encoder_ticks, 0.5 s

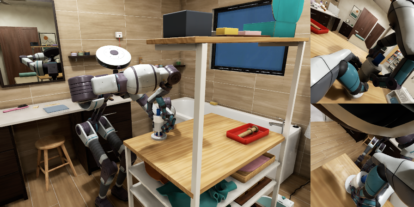R joints 144 35 -95 99 128 -106 -115, 646 -104 130, 19 0 -98, -98 -6 -19, 53, tips 21 21 153, 30 94 154, 5 94 154. L joints 65 22 -29 131 40 -66 82, 648 -97 66, 1 -91 -40, -100 -1 0, 45, tips 22 -24 153, 30 -89 155, 6 -91 154. Torso joints 282. Camera 1319 -942 519, -61 74 -28, 77 63 -2
3688,2445,971,3177,3508,840,737,53,21,21,153,30,94,154,5,94,154,2789,2298,1713,3536,2506,1297,2980,45,22,-24,153,30,-89,155,6,-91,154,282

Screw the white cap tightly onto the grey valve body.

3748,2541,900,3235,3523,1162,1361,38,23,47,148,29,76,151,6,85,152,2789,2298,1713,3536,2506,1296,2982,31,24,-50,147,30,-73,151,6,-83,152,282
